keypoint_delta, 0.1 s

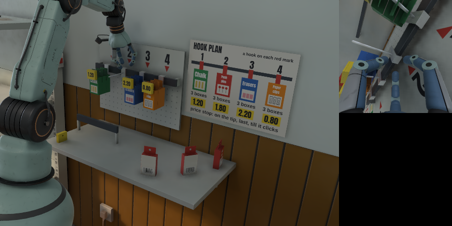R -180 301 1451, 16 95 27, 53 -32 79, 39, tips 0 -27 146, 24 14 146, -24 14 146. Base. Camera 626, 2 34 94, 100 -6 0

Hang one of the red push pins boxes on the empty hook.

R514488453488499502491506491t500500500i499499500m501500500 B500500500
